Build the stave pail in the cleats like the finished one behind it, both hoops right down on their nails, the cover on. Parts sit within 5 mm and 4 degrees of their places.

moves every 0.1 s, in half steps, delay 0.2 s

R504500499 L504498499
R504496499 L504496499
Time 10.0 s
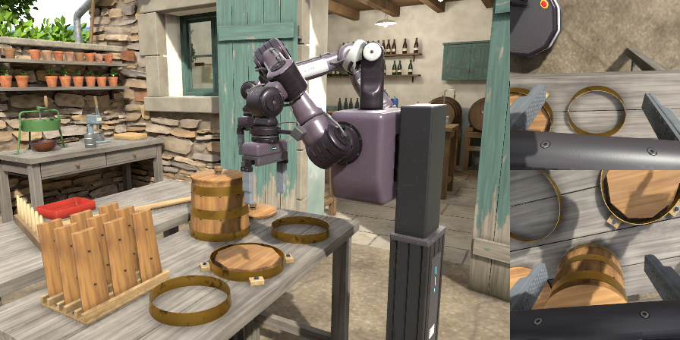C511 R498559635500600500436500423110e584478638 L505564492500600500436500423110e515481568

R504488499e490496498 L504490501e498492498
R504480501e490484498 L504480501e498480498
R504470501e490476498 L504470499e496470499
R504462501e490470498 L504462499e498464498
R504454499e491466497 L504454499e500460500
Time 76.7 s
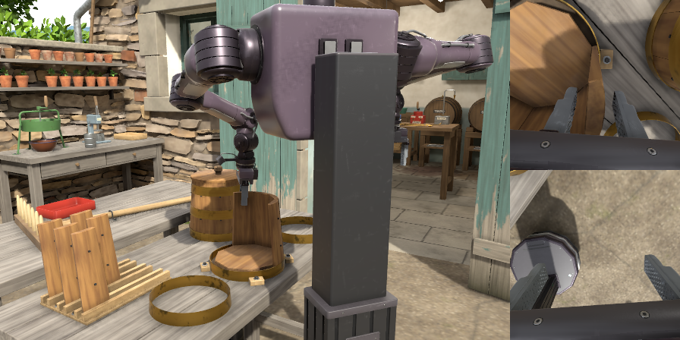C511 R616571620499600500596501526110e653480559 L489601615494599508487491599040e453503554

L502426490
L502420490500500498500e484450502
L500434488e491442505
L483460482498496500500e488454500
L464486475498492500500e479474493
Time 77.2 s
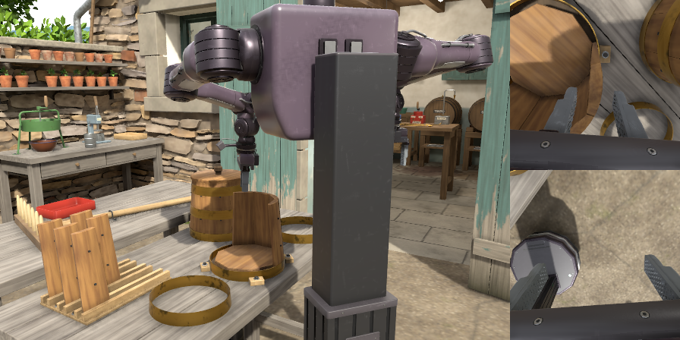C511 R616571620499600500596501527110e653480559 L490586614494599508487491599040e448495554

L437498461496486499500e456478476
L413502446494480499500e442482464
L400502438494476499500e432488450
L397504433493476497500
L397504433493476497500
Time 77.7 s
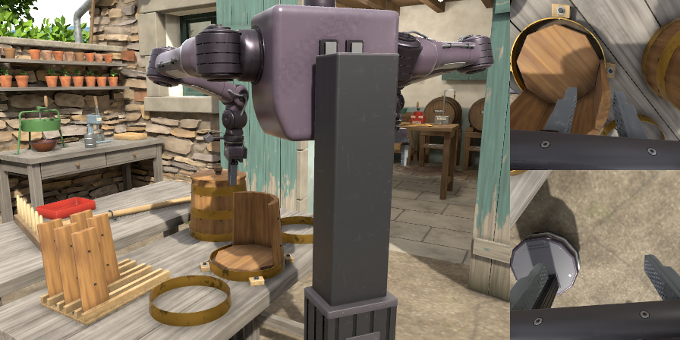C511 R616571620499600499596501526110e653480559 L477581606494600505477494597040e437486548

L397502435493476497500
L395502435493476497500
L395502435493476497500
L395502433493476497500e460494437
L397504433493476497500e469480440
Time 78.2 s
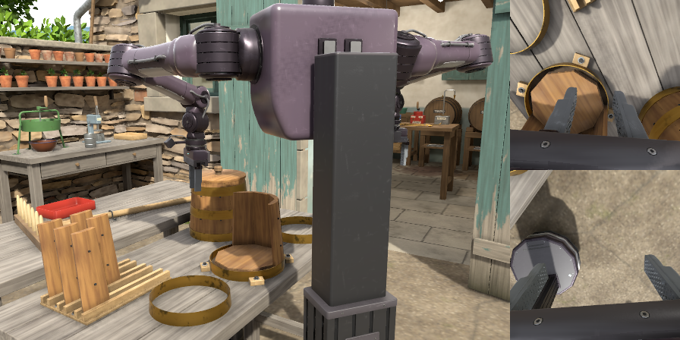C511 R616571620499600500596501526110e653480559 L448582588496600498454500589040e418486529

L397502435493476497500e474482445
L397502437495476497500e479494442
L395504435495476497500e482498446
L395502435495476497500
L397502437495476497500
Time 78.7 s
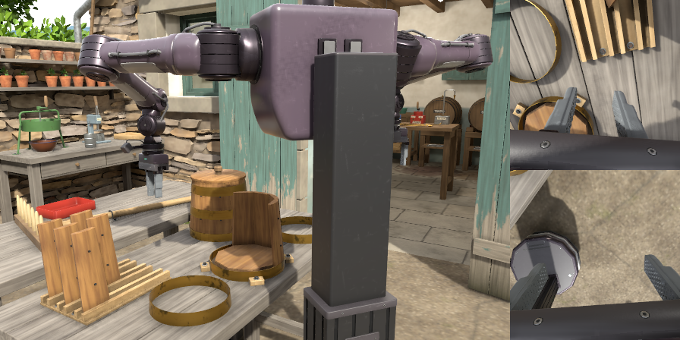C511 R616570619499600500596501526110e653480559 L419583571501600492435507576040e409483510

L404502438495476495500
L415502444495478497500
L429502456496482499500
L453502469498488498500
L477502483
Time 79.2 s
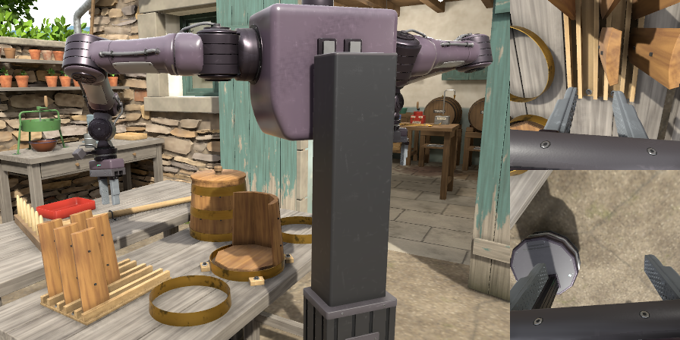C511 R616570619499600500596501526110e653480559 L392584554508599488420513559040e406484498

L491506491500498500500
L499510496
hold
L502502500
hold
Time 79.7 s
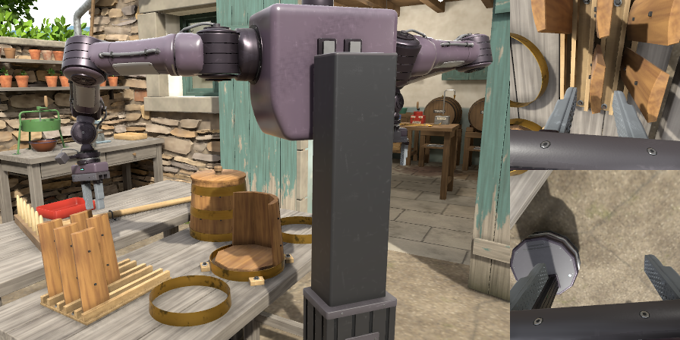C511 R616570619500600500596501526110e653480559 L384586550510599488417515553040e406485498

hold
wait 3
L500498500
hold
hold
hold
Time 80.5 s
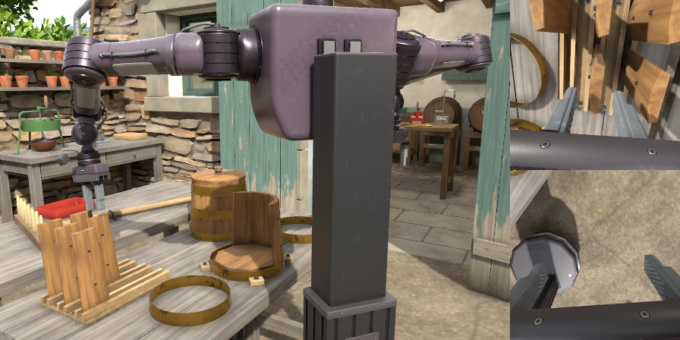C511 R616570619499600500596501526110e653480559 L384587550510599488417515554040e406485498

L501508496
L503520495
L505536495
L505546493
L505548491500498500500
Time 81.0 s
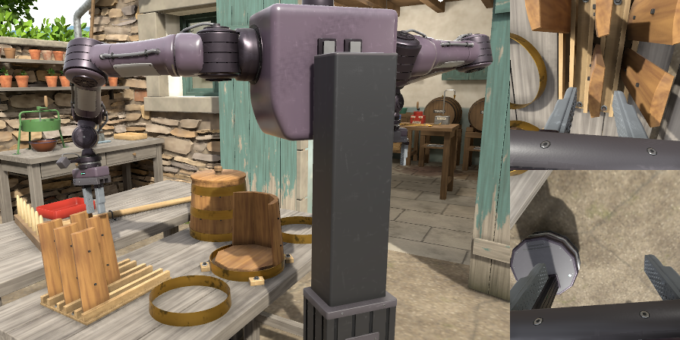C511 R616570619499600500596501526110e653480559 L385590550510599488417515554040e406486499

L505544493
L503528495e504510516
L503512495500500502460e502500512
L504502497
L502500498
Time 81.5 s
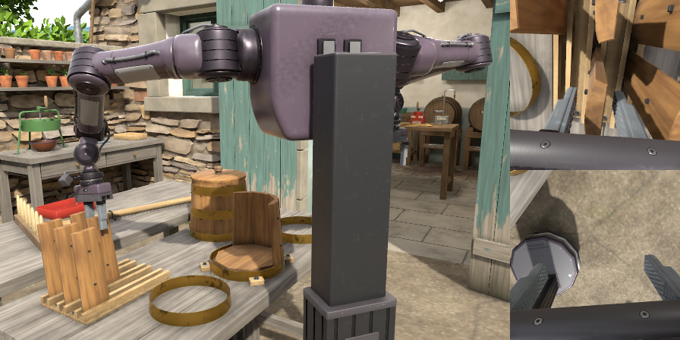C511 R616570619500600500596501527110e653480559 L385601549510599488416515553040e407491502

hold
hold
hold
hold
hold
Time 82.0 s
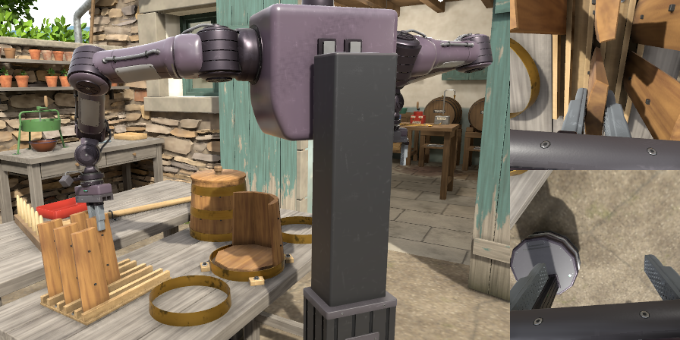C511 R616570619499600500596501526110e653480559 L386601549509599488416515553017e407490502

L500496498
L500486498
L498470500
L494440503
L493416505
L501420506
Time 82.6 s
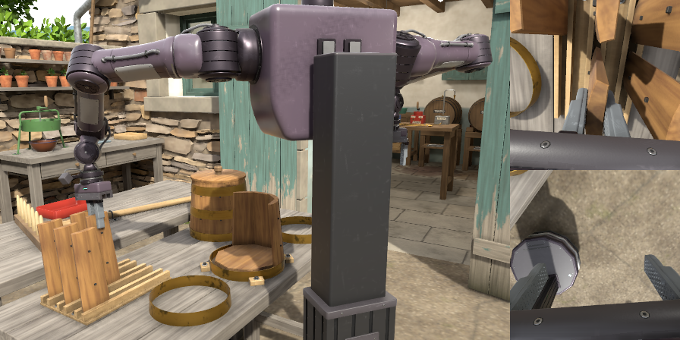C511 R616570620500600500596501527110e653480559 L385599549510599487416515553016e407489501

L517440507
L548466513
L577488517
L589498515500504498500
L589502515500506500500e500496510
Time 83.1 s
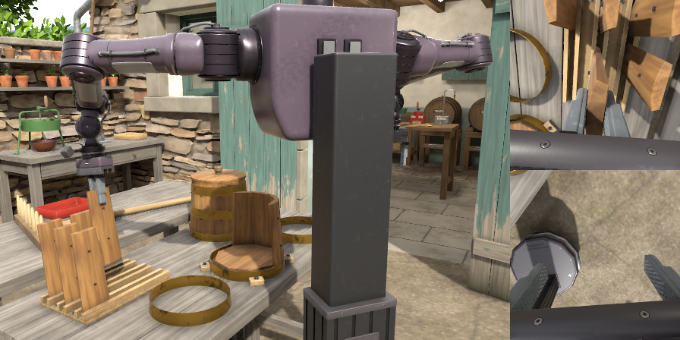C511 R616570619500600500596501526110e653480559 L389582552509599488416514553016e406484496

L595504514502512500500e504494516
L607502512502518500500
L617504513502520502500
L621506512500520502500
L623506514500520500500
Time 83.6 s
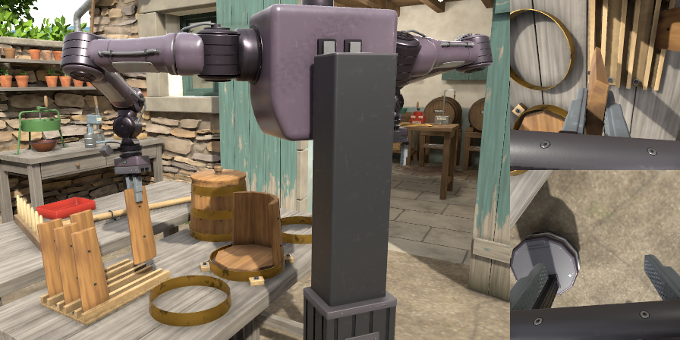C511 R616570619499600500596501526110e653480559 L415582556507599488422513561016e406483497

L621506514502522500500e516504568
L621506514502522500500e524504579
L621504514502522500500e533510586
L621504514502520502500e542516589
L621506514502520502500e553514593
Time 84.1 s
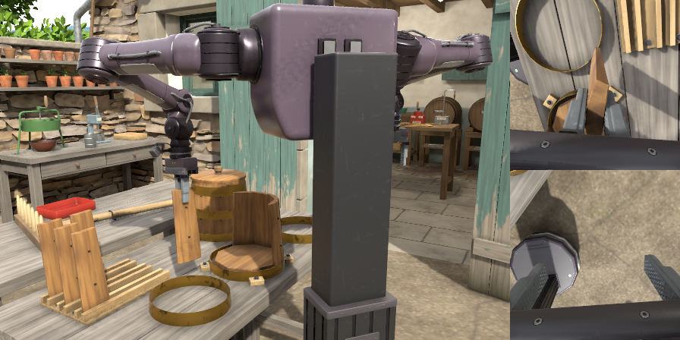C511 R616571620500600500596501526110e653480559 L453585561503599488437511577016e412485518

L617506513502520500500e563502594
L607504512502518500500e568492587
L588508509502514500500e565502571
L572514509502508498500e554514550
L560518509
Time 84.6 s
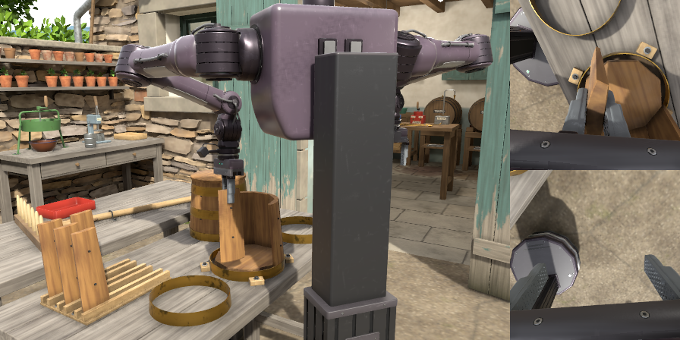C511 R616571620499600500596501526110e653480559 L485587565499599489452509587016e429487541

L552520506
L543516506
L537512504
L523508503
L510504499
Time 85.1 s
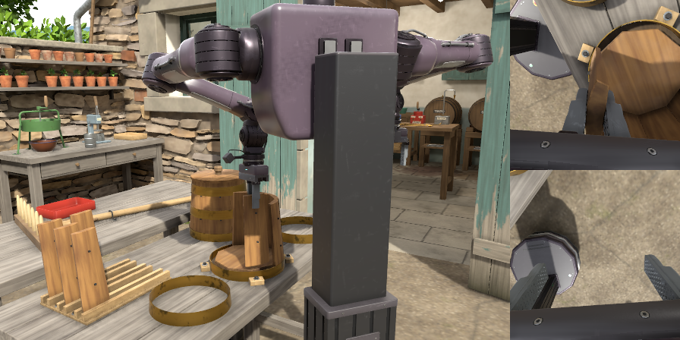C511 R616571620499600500596501527110e653480559 L500592567500599490454509588016e440492549

L502500498
hold
hold
hold
hold
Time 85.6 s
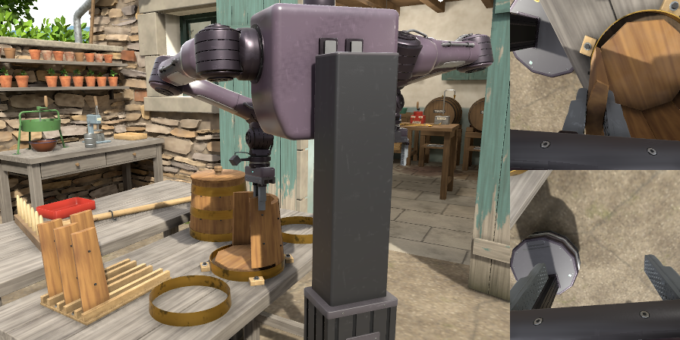C511 R616571620499600500596501526110e653480559 L503593568500599490454509588016e441493550

hold
L497498496
L495498497
hold
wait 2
L500500498
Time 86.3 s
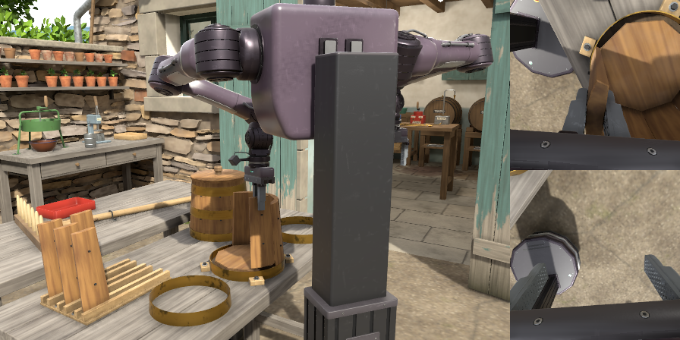C511 R616571620499600500596501526110e653480559 L502593568500599490454509588016e441493550

L502504498
L502508498
L500510498
L497508496
L497508496
L499508496
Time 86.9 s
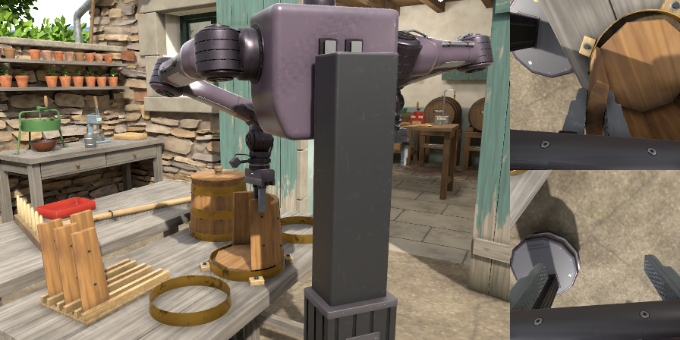C511 R616571620499600500596501526110e653480559 L503595568500599490454509588016e442494550

L499508496
L500508498
L499508496
L499508496
L499510496
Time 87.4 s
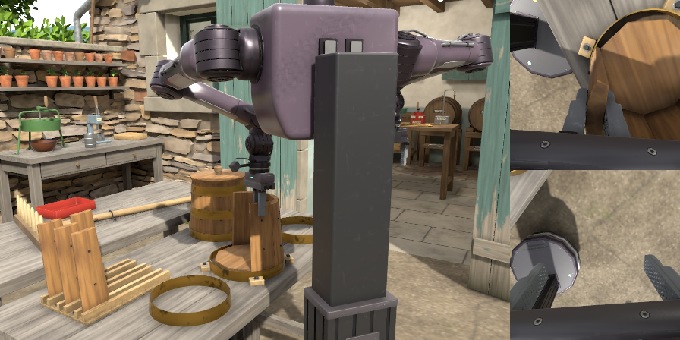C511 R616571620499600500596501527110e653480559 L503598568500599490454509588016e442496550

L499510496
L499508496
L498504498
L497504496
hold
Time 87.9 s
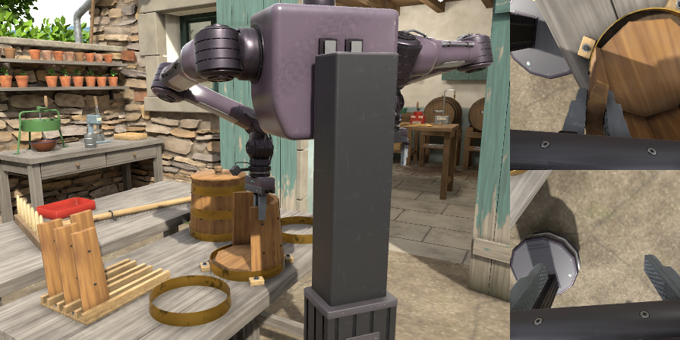C511 R616571620499600500596501526110e653479559 L503601568500599490454509588016e443497550

hold
hold
L498498498
hold
hold
hold
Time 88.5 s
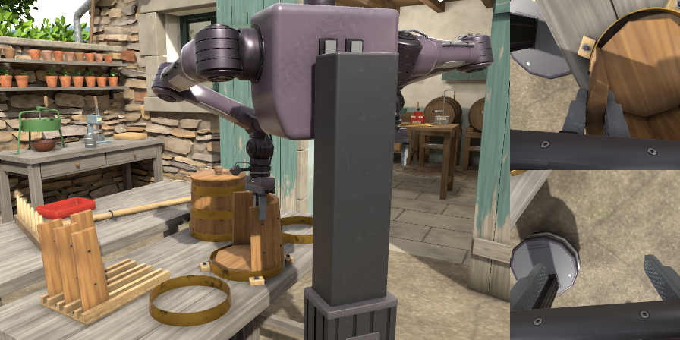C511 R616571620499600500596501526110e652479559 L503601568500599490454509588016e443497550

L499500496500500500524
hold
hold
hold
L497500496500500500500
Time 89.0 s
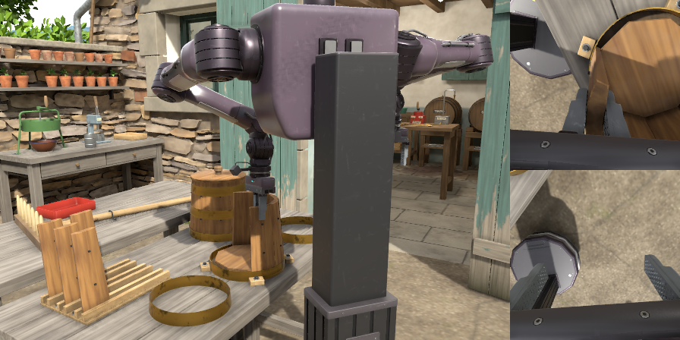C511 R616571620499600500596501527110e653480559 L503601568500599490454509588016e443497550

hold
L500498498
L500490498
L498480500
L498456502
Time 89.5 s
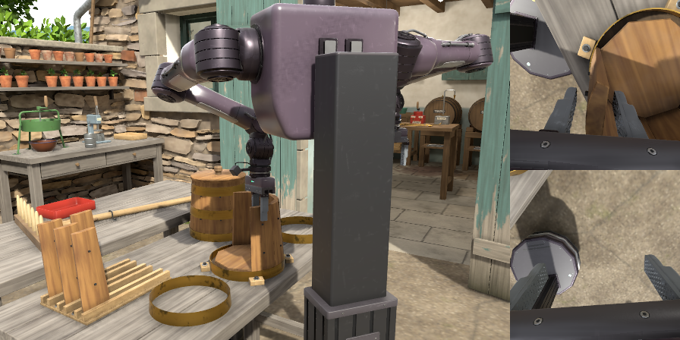C511 R616571620499600500596501527110e653480559 L503600568499599490454509588040e443497550

L499428504e492450503
L499420504e497434505
Re495496507 L496430503500500500500e498434502
L483456494e489446496
L463484481500496500500e473470482
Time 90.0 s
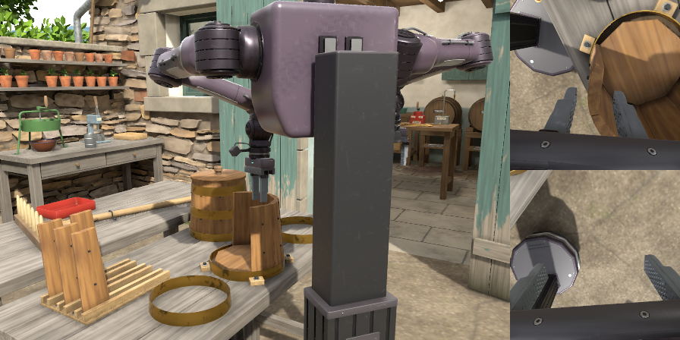C511 R616571620499600500596501527110e652478559 L503583569500600490454509588040e441483551

L437496471500492498500e452486463
L407502458498488498500e428490440
L391502450498486498500e419498421
L387504446500486500500e417504405
L387504446498486500500
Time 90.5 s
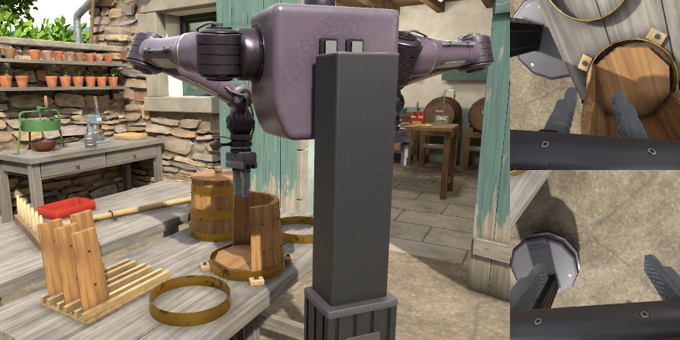C511 R616571620499600500596501526110e652479559 L486581563501599489448510585040e429478542

L387502448498486500500
L387502448498486500500
L387504446498486500500
L387504448498486500500
L385502449500484498500
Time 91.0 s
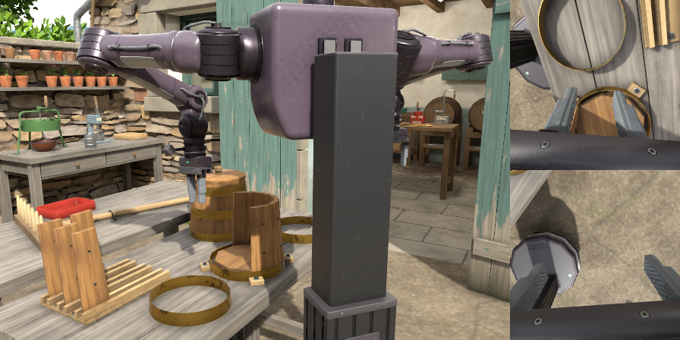C511 R616571619499600500596501526110e652479559 L455582549503599488437511577040e410479512

L385502447500484498500
L387504446498486500500
L389504450498486500500
L389502450498486500500
L387502448498486500500
